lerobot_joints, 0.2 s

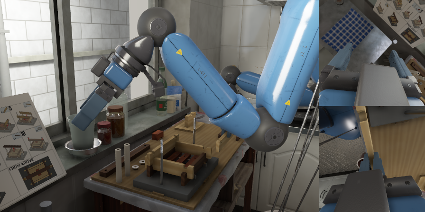R joints -11 -17 123 0 -106 -76, 320 -163 120, 0 -1 -100, 100 -5 0, 11. L joints 31 8 131 -1 -99 0, 475 465 335, 55 34 -76, 53 -85 0, 94. Torso joints 800. Base. Camera 97 915 496, 42 -88 -24, -90 -43 1
{"right_j1.pos": -11.2, "right_j2.pos": -16.5, "right_j3.pos": 122.7, "right_j4.pos": -0.3, "right_j5.pos": -106.2, "right_j6.pos": -76.0, "right_grip.pos": 12, "left_j1.pos": 31.0, "left_j2.pos": 7.8, "left_j3.pos": 130.9, "left_j4.pos": -0.8, "left_j5.pos": -98.5, "left_j6.pos": 0.2, "left_grip.pos": 100, "t1.pos": 799.8, "forward.pos": 0.0, "left.pos": 0.0, "turn_left.pos": 0.0}

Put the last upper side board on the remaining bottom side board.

{"right_j1.pos": -23.4, "right_j2.pos": -14.4, "right_j3.pos": 123.9, "right_j4.pos": 0.4, "right_j5.pos": -109.7, "right_j6.pos": -63.7, "right_grip.pos": 0, "left_j1.pos": 31.0, "left_j2.pos": 7.9, "left_j3.pos": 130.7, "left_j4.pos": -0.8, "left_j5.pos": -98.4, "left_j6.pos": 0.2, "left_grip.pos": 100, "t1.pos": 799.8, "forward.pos": 0.1, "left.pos": 0.1, "turn_left.pos": 0.0}
